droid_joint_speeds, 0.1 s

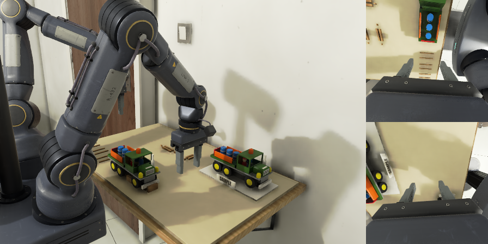R joints 7 18 5 112 -27 53 -76, 403 -259 110, 0 1 -100, -100 0 0, 60. L joints -26 12 10 112 -19 69 -45, 329 77 212, 0 0 -100, -100 0 0, 70. Torso joints 433. Base. Camera -162 -840 531, 64 69 -33, 74 -67 2

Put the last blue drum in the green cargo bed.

done
